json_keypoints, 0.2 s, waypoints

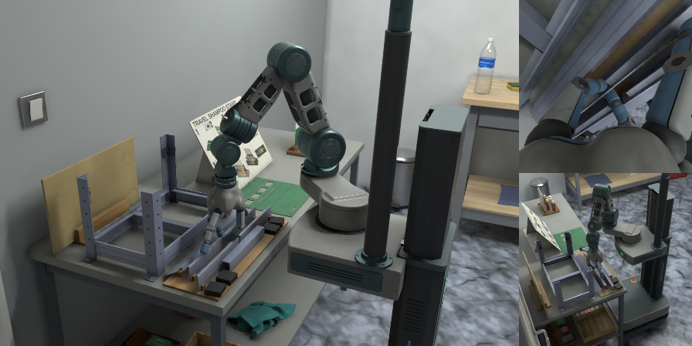R 381 81 47, 0 0 -100, -100 -1 0, 1, tips 0 -9 158, 125 0 137, 0 10 158, -125 0 137. Base. Camera -262 1275 791, 38 -84 -38, -91 -42 1
{"arm": {"points": [380.6, 81.1, 167.4, 391.5, 81.1, 47.5, 370.9, 81.0, 47.4], "thumb": [0.0, -9.2, 158.3], "index": [125.0, 0.0, 137.0], "middle": [0.0, 10.3, 157.5], "ring": [-125.0, 0.0, 136.8]}, "base": [0.0, 0.0, 0.000]}

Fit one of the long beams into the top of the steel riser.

{"arm": {"points": [380.6, 81.0, 167.6, 391.1, 81.0, 47.6, 371.1, 80.9, 47.6], "thumb": [0.0, -6.7, 156.3], "index": [123.4, 0.0, 137.8], "middle": [0.0, 5.5, 156.1], "ring": [-124.5, 0.0, 138.1]}}
